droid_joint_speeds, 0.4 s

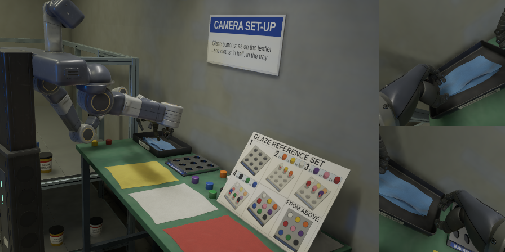R joints 9 75 -92 82 30 -80 93, 581 16 100, 17 5 -98, 96 -22 15, 29, tips 15 25 124, 24 69 125, 7 69 125, -10 40 66, -21 39 60. L joints 0 36 13 84 13 -78 -21, 624 214 100, 13 -10 -99, -97 19 -15, 30, tips 15 -25 124, 24 -69 126, 6 -69 125, -10 -40 66, -21 -39 59. Torso joints 608. Base. Camera -525 -1304 627, 67 69 -26, 73 -68 6

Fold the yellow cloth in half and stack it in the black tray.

[0.51, 0.00, -0.12, 0.72, 0.02, -0.20, 0.11, 0.68, 0.000, -0.003, 0.000, 0.000, 0.000, 0.000, 0.000, 0.000, 0.000, 0.000, 0.000, 0.000, 0.000, 0.000, 0.000, -0.27, -0.30, -0.09, 0.54, -0.13, -0.20, 0.33, 0.68, 0.000, 0.000, 0.000, 0.000, 0.000, 0.000, 0.000, 0.000, 0.000, 0.000, 0.000, 0.000, 0.000, 0.000, 0.000, -0.001, 0.000, 0.000, 0.000]
